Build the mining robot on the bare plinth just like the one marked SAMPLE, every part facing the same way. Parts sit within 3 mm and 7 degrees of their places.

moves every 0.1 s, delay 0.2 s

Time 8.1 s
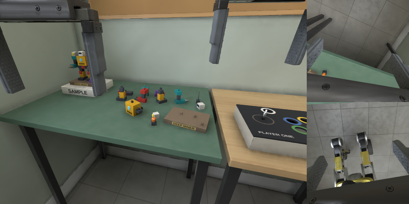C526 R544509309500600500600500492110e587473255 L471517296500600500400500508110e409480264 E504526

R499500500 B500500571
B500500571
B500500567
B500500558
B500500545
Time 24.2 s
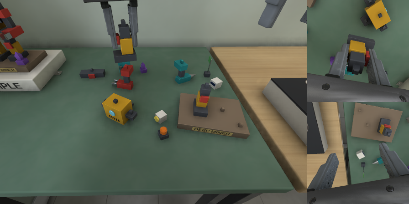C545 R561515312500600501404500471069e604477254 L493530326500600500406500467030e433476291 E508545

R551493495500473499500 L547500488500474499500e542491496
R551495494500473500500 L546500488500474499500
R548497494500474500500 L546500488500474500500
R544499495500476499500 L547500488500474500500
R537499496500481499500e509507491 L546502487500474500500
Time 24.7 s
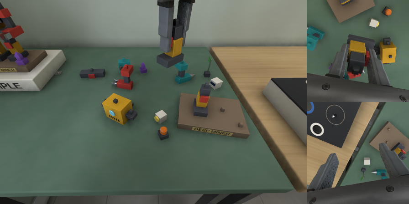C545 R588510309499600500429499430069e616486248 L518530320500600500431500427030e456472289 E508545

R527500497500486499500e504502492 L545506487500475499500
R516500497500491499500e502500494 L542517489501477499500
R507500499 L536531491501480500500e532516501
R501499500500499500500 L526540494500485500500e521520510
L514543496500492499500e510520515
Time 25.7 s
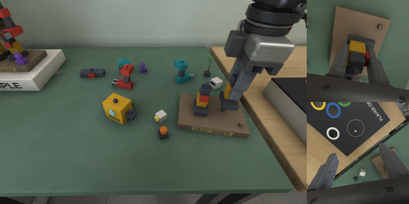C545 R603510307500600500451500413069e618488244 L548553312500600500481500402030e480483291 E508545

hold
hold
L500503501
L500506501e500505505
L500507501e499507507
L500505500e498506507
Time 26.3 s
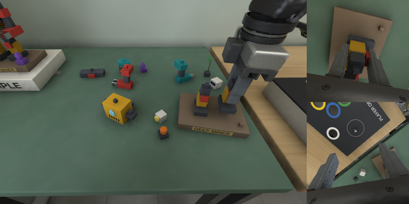C545 R603510307500600500451500413069e618488245 L548555312500600500481500402030e480484292 E508545

L500505500
L500505500
L500505500
L500505500
L500505500
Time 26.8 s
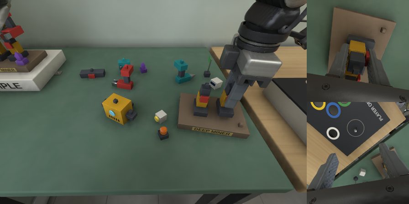C545 R603510307500600500451500413069e618488244 L548558312500600500481500402030e480486294 E508545

L500505500
hold
hold
hold
L500500500500500500510
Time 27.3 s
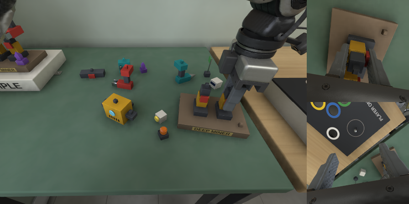C545 R603510307500600500451500413069e618488244 L548560312500600500481500402030e480487294 E508545

hold
hold
hold
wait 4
L500494500
L500482500
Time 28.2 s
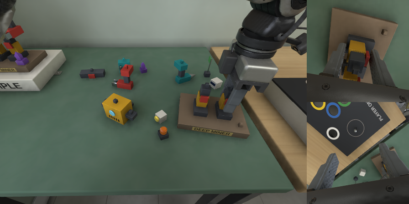C545 R603510307500600500451500413069e618488244 L548560312500600500481500402040e480487294 E508545

L500470500
L500463500
L495466506500499500506
L485476515500496500500
L474487526500492500500
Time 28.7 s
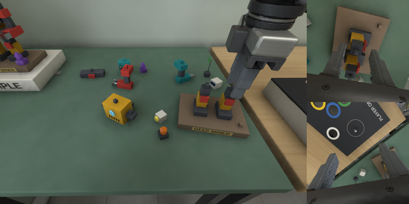C545 R603510307500600500451500413069e618488245 L547546313500600500481500402046e478483292 E508545

L466495534500489500500e477497508
L462499539500488500500e475499509
L460501540500488500500e475501510
L460502540500488500500
L460503540500488500500
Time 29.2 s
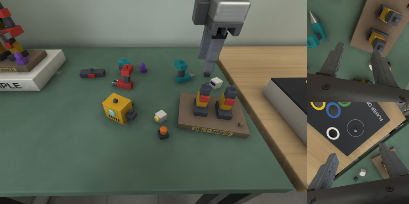C545 R603510307500600500451500413069e618488245 L530542330500600500500500400046e466482296 E508545

L461504541500488500500
L461506541500488500500
L462509540500489501500e485517513
L461512539500489501500e485520514
L465517535500489500500
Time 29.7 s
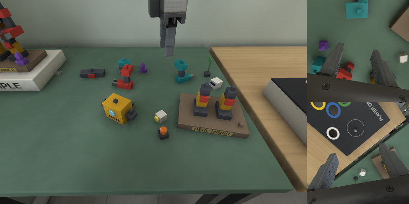C545 R603510307500600500451500413069e618488245 L509545352500600500522500402046e456488303 E508545

L470522530501491500500
L479524522501494500500e491520511
L489522512
L496515505500498500500
L499506501
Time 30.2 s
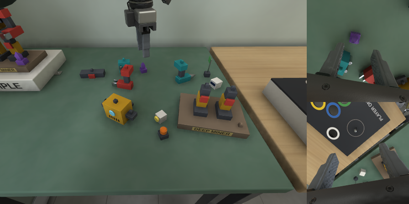C545 R603510307500600500451500413069e619488244 L495556365500600500535500406046e451498309 E508545

hold
L500500500
hold
L500503500
L500509500
L500516500
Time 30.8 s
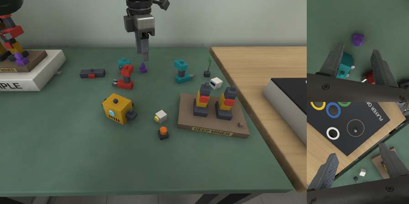C545 R603510307500600500451500413069e618488244 L495558366500600500536500407046e450499309 E508545

L500522500
L500522500
L500520500
L500515500
L500511500
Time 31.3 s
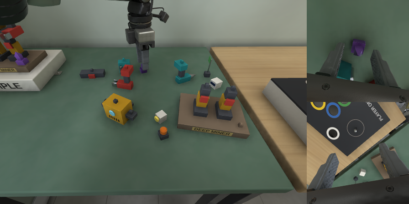C545 R603510307500600500451500413069e618488244 L495568366500600500536500407046e449503311 E508545

L500506500500499500464
hold
hold
hold
L500492500
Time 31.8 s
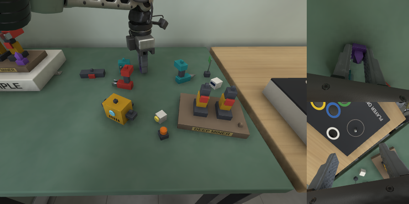C545 R603510307500600500451500413069e618488244 L495571366500600500537500407021e449505311 E508545

L501478500
L503462498500501500500
L506448494500502500500
L512443486500504500500
L519446478500505500500
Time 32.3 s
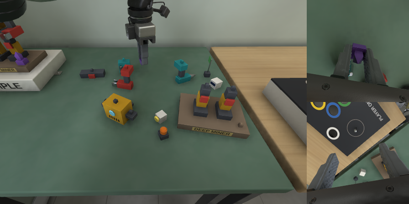C545 R603510307500600500451500413069e618488244 L496557365500600500535500406021e450499309 E508545

L528458469500507501500e512475485
L535470462500509501500e513477485
L539482457500511500500e513481487
L541492455499511500500
L542498454499512500500
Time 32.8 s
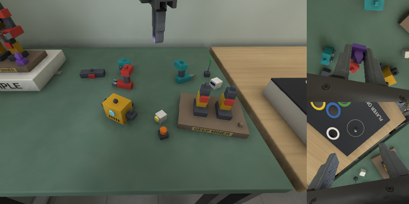C545 R603510307500600500451500413069e618488245 L511536348500600501522501402021e456486302 E508545

L542500454500512499500
L541500454500511499500
L542500455500511500500
L542501455499511500500e530496487
L542504454499511500500e531497485
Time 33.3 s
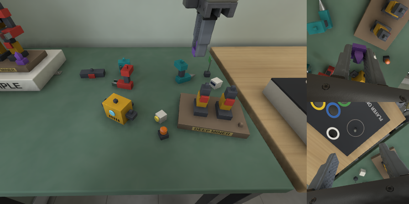C545 R603510307500600500451500413069e618488245 L533536324500600501501501400021e467482296 E508545

L539513457500511500500
L535527462500510500500
L526539472500507499500
L515545484500504499500
L506542493
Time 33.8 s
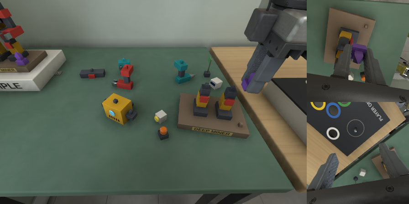C545 R603510307500600500451500413069e618488245 L552546303499600500482500402021e482485291 E508545

L502532497
L500519500
L500508500
hold
hold
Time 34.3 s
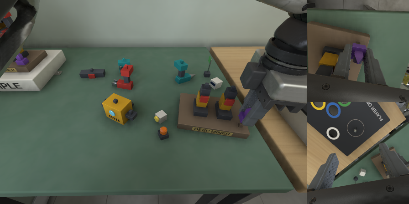C545 R603510307500600500451500413069e618488244 L554561301500600500481500402021e484490294 E508545

L500502500
L499505501
L499507500
L500506500
L500505500
L500504500
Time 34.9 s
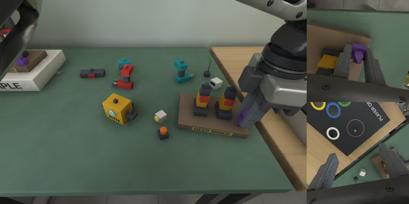C545 R603510307500600500451500413069e618488244 L554563301500600500481500402021e484490294 E508545

L500505500
L500505500
L500506500
L500505500
hold
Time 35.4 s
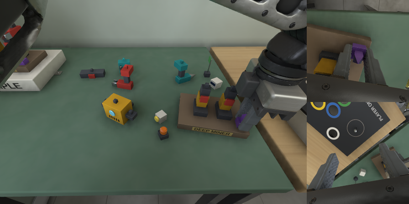C545 R603510307500600500451500413069e618488244 L554565301500600500481500402021e485492295 E508545

hold
L500501500499500500510
hold
hold
hold
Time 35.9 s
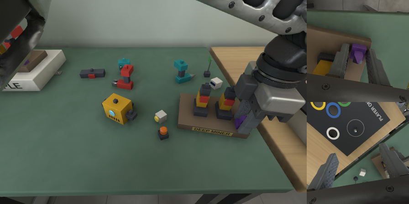C545 R603510307500600500451500413069e618488244 L554567301500600499481499402031e485492295 E508545

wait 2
L500498500
L500487500e499492495
L500474500501500500526
R500500500 L499459501
L496451502
L490454506
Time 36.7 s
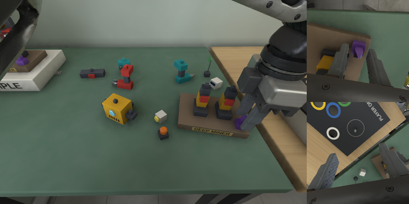C545 R603510307500600500451500413069e618488245 L554559301500600500481500402056e484488292 E508545

L481464510499499500500
L469480518499497500500
L458493524500497500500
L451500528500496500500e456493510
L448501529500496501500e455494507
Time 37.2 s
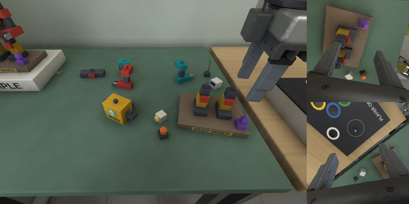C545 R603510307500600500451500413069e618488245 L544541307500600500484500401057e470481294 E508545

L447500529500496501500
L447500530500496500500
L446500530500496500500
L447500530500496501500
L447500530500496501500e463505499
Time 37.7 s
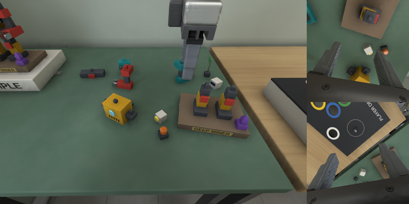C545 R603510307500600500451500413069e618488245 L516541322501600500491500400057e446481298 E508545

L447500530500496500500e465506497
L447500529500496500500e467508497
L447500530500496501500e470509497
L447500530500496501500e473510497
L447500530500496500500e476510497
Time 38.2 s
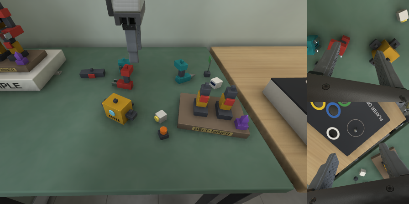C545 R603510307500600500451500413069e618488245 L488541338501600500498500400057e427485297 E508545

L448500529500496500500
L450501528500496501500
L457505524500496501500
L466512520501497500500
L477526513501498500500
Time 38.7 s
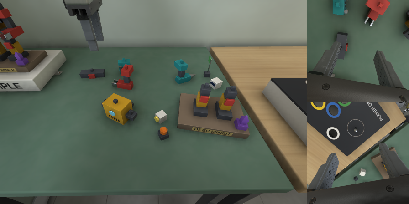C545 R603510307500600500451500413069e619488244 L460541353500600499506499400057e417491296 E508545

L486537508e489520505
L494535504e492519505
L498525502
L500512500
hold
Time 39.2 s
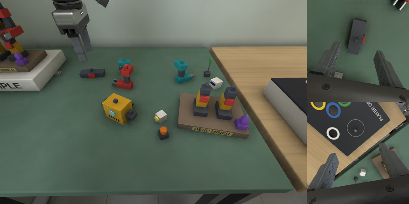C545 R603510307500600500451500413069e618488245 L451556359500600500508500400057e412499298 E508545

hold
hold
L500506501
L499513501
L499519500
L500522500
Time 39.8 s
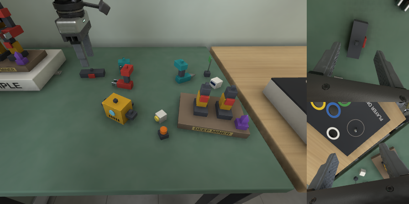C545 R603510307500600500451500413069e618488245 L451559359500600500508500400057e411500298 E508545

L500522500
L500518500
L500513500
L500508500500500500463
L500504500
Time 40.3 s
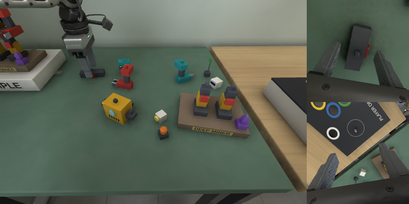C545 R603510307500600500451500413069e618488245 L451569359500600500508500400057e411504300 E508545

hold
hold
L500499500
L502486499
L506471497500501500500
L517458491500502500500e508479496
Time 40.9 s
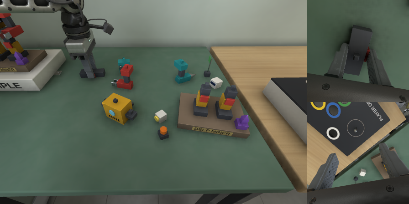C545 R603510307500600500451500413069e618488245 L451570359500600500508500400032e411504299 E508545

L530455485500503500500
L542460479500503500500
L549469476500504500500
L553477473500505500500
L555482472500505500500e529483503
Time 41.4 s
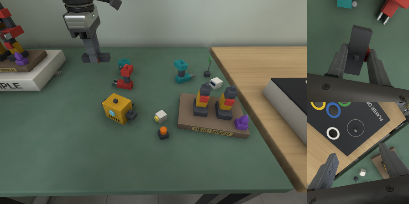C545 R603510307500600500451500413069e618488245 L465550352500600500504500400032e418494298 E508545

L556486472499505500500e533484503
L557489472499505500500e535486503
L557492471500505500500e537489503
L557494471500505499500e539490502
L558495471500505499500
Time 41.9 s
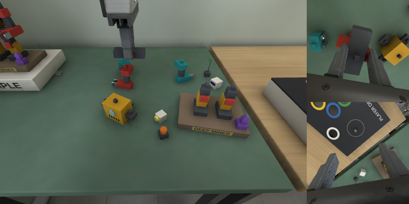C545 R603510307500600500451500413069e618488245 L495542337499600500495500400032e435486300 E508545

L558496472500505499500
L556497472500505500500
L553498473500504500500
L549500475500504500500
L543502479500504499500
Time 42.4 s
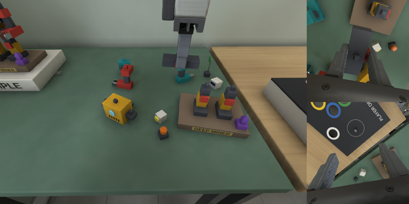C545 R603510307500600500451500413069e618488245 L525540321499600500485500401032e459484299 E508545

L529507486e525502494
L514511493500501499500
L504508498
L501503500
hold
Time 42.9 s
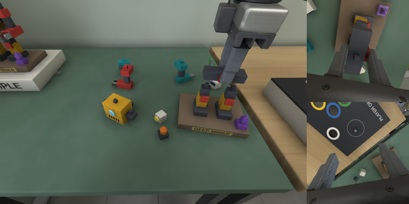C545 R603510307500600500451500413069e618488245 L541543313500600500481500402032e471485297 E508545

L500500500
hold
L500502500
L500504500500500501500
L500505500
L500505500
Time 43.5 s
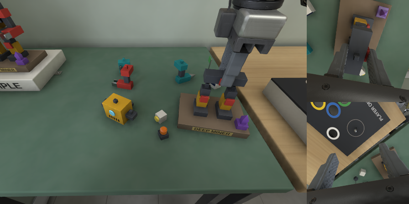C545 R603510307500600500451500413069e618488245 L541544313500600500481500402032e471485297 E508545

L500505500
L500505500
L500505500
L500505500
L500505500
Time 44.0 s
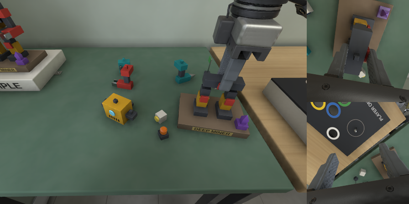C545 R603510307500600500451500413069e618488245 L541547313499600500481500402032e471486298 E508545

L500505500
hold
hold
L500501500500500500510
hold
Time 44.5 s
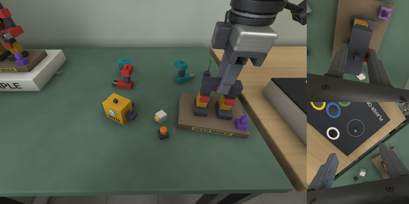C545 R603510307500600500451500413069e618488245 L541548313500600500481500402032e471487298 E508545

hold
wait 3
L500498500
L500488500
R498500500 L498478501500500500508
R486500500 L486476504
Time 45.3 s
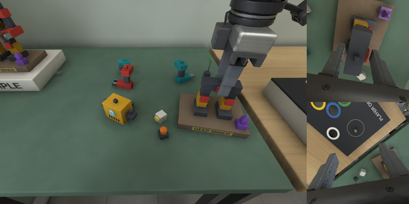C545 R603510307500600500451500413069e618488245 L541548313499600500481500402042e471486298 E508545

R471500501 L472481509
R457500503 L457487514
R448501503e485486510 L447492518e452493503
R442501503e481483512 L442495520
R440501502e478483515 L441496519
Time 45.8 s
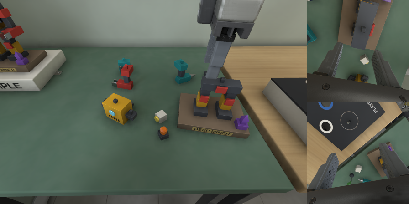C545 R590510308500600500451500413069e614484248 L527538318500600500481500402050e455482299 E508545

R439503503e475484517 L441497519
R438505503e472484518 L442498519
R438505503e469485519 L441498519
R439506503e466486519 L441498519
R439508503e463488520 L441499520
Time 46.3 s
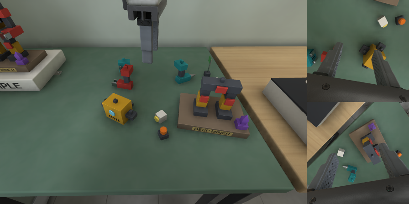C545 R557512309500600500451500413069e600475257 L496536328500600500481500402050e429484297 E508545

R438510503e461491520 L442500520
R439512503e459494520 L442500519
R440513503e457496519 L442499519
R441516503e456499518 L442499519
R441520503e455503517 L443500519
